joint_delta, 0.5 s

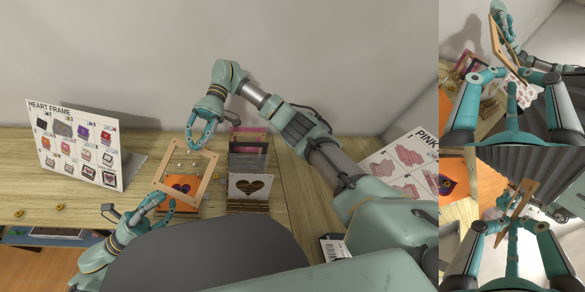R joints 68 15 -56 68 -110 139 45, 428 -2 289, -73 50 -47, -39 26 88, 0, tips 0 -10 146, 6 5 144, -4 5 145. L joints -19 28 -13 116 -47 54 -145, 324 97 209, 42 -81 41, -39 25 89, 24, tips 0 20 146, 17 -10 146, -17 -10 147. Torso joints 388. Base. Camera 101 -12 669, 64 -11 -76, -17 -98 0

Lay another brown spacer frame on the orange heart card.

R500500500501500500501522t500523485i475484479m524484478 L520498480525488447542484t500493500i493504500m509504500 B500500500
